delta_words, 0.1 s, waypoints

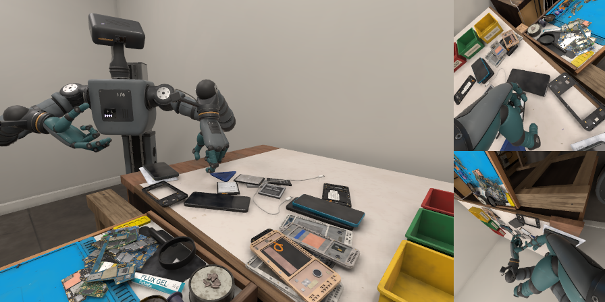R -357 78 600, 91 -40 -3, 40 91 1, 88, tips 15 -5 124, 24 98 126, 6 99 126, -10 40 66, -21 39 60. L -71 200 619, -29 94 20, -54 -33 77, 33, tips 16 -14 109, 16 -79 110, 6 -43 75, -10 -40 66, -22 -39 59. Camera 269, 0 24 97, 100 -1 0

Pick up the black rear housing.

R right 1 up 1 tipleft 1 close 1t500500501i500500500r500500501l500500501 L left 26 down 13 near 21 ccw 1 tipright 3 open 1t500500500i500500501m500500500r500500500l500500500
